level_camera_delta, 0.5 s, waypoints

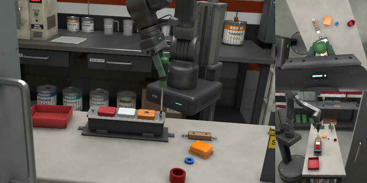R 100 310 1007, 38 91 -14, -37 1 -93, 32. Base. Camera 546, 2 36 93, 100 -5 0

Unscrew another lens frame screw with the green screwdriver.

R500504500499400501468 B500500500
